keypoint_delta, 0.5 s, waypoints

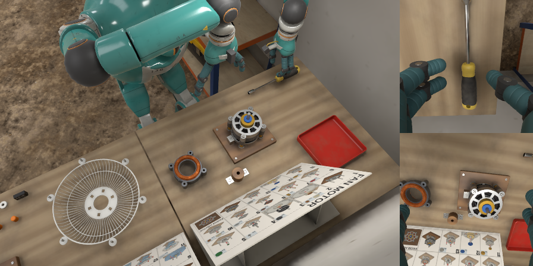R 36 646 514, 0 100 0, 79 0 61, 126, tips 0 -75 146, 12 74 147, -12 74 147. L 254 826 706, 0 100 -1, -39 1 92, 45, tips 0 31 146, 12 -31 147, -12 -31 147. Base. Camera 930, -2 88 47, 100 3 0

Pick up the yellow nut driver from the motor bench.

R499500501500499500500499500 L499500501499499504502499496t500500501i500500500m500500500 B522508540
